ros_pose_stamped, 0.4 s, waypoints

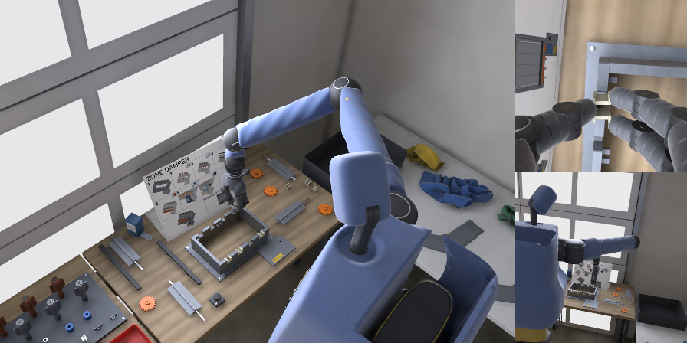R 725 -349 111, 0 0 -100, -100 9 0, 11, tips 0 -16 176, 15 17 178, -15 18 177. Base. Camera -164 689 1736, 42 -55 -72, -76 -64 5
pose: {position: {x: 0.7254, y: -0.3492, z: 0.1114}, orientation: {x: 0.675, y: -0.738, z: 0.001, w: 0.001}}
gripper: {position: 0.0114}
thumb: {thumb_x: 0.0000, thumb_y: -0.0161, thumb_z: 0.1760}
index: {index_x: 0.0152, index_y: 0.0171, index_z: 0.1778}
middle: {middle_x: -0.0152, middle_y: 0.0184, middle_z: 0.1772}
base: {forward: 0.0000, left: 0.0000, turn_left: 0.000}

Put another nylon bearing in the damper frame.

pose: {position: {x: 0.7261, y: -0.3480, z: 0.1046}, orientation: {x: 0.648, y: -0.762, z: -0.001, w: -0.007}}
gripper: {position: 0.0000}
thumb: {thumb_x: 0.0000, thumb_y: -0.0054, thumb_z: 0.1711}
index: {index_x: 0.0152, index_y: 0.0081, index_z: 0.1745}
middle: {middle_x: -0.0152, middle_y: 0.0127, middle_z: 0.1751}
